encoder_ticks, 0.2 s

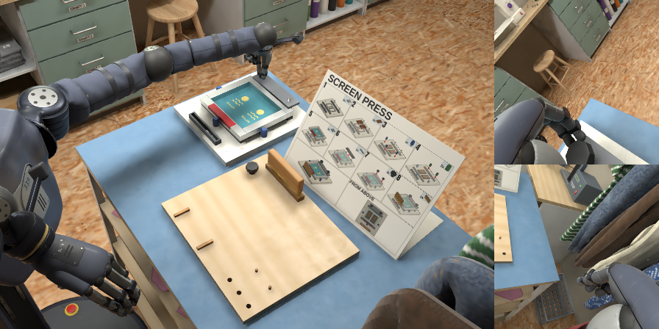R joints 121 59 -67 132 -80 105 -106, 362 -201 1199, 0 0 -100, 100 0 0, 96, tips 15 -12 123, 21 106 124, 4 106 125, -13 107 122, -28 104 102. L joints 76 60 -61 36 36 -86 79, 506 760 947, 0 0 -100, 27 -96 0, 32, tips 15 -24 124, 23 -71 125, 6 -72 125, -10 -40 65, -21 -39 59. Torso joints 663. Base. Camera 659 -585 1933, -10 68 -72, 99 15 0
3425,2715,1281,3549,1134,3243,842,96,15,-12,123,21,106,124,4,106,125,-13,107,122,-28,104,102,2909,2725,1358,2456,2452,1064,2949,32,15,-24,124,23,-71,125,6,-72,125,-10,-40,65,-21,-39,59,663,0,0,2048

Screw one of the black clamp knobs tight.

3427,2714,1282,3550,1134,3244,843,96,15,-12,123,21,106,124,4,106,125,-13,107,122,-28,104,102,2834,2825,1388,2609,2529,1154,2810,15,16,-38,120,22,-65,123,6,-65,123,-10,-40,62,-20,-40,56,663,0,0,2048
